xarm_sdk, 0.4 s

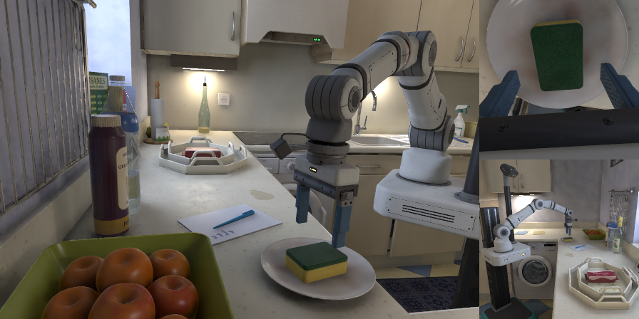R 158 694 89, 0 -1 -100, 87 -50 0, 90. Camera -15 1197 320, 56 -80 -22, -81 -58 4
arm.set_servo_cartesian([158.4, 694.1, 88.9, 180.0, 0.3, 60.1])
arm.set_gripper_position(693)

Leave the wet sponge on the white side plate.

arm.set_servo_cartesian([158.4, 694.4, 137.0, 180.0, 0.4, 60.1])
